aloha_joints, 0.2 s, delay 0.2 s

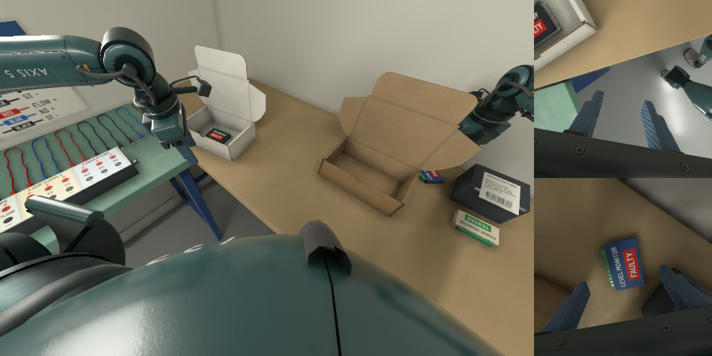R joints 85 40 -84 46 -95 87 -9, 610 -405 87, 5 0 -100, 25 -97 1, 90. L joints 128 70 -122 127 -83 80 -5, 374 278 158, 13 -4 -99, -85 -51 -9, 50. Torso joints 399. Base. Head 14 52. Camera 103 18 460, 60 15 -78, 24 -97 0
[2.235, 1.224, -2.130, 2.225, -1.441, 1.390, -0.091, 0.45, 1.491, 0.702, -1.459, 0.797, -1.657, 1.522, -0.160, 0.82, 0.399, 0.000, 0.000, 0.000, 0.242, 0.900]

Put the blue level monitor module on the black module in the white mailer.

[2.235, 1.224, -2.130, 2.225, -1.440, 1.390, -0.091, 0.45, 1.435, 0.706, -1.462, 0.805, -1.660, 1.464, -0.147, 0.79, 0.399, 0.000, 0.000, 0.000, 0.243, 0.900]
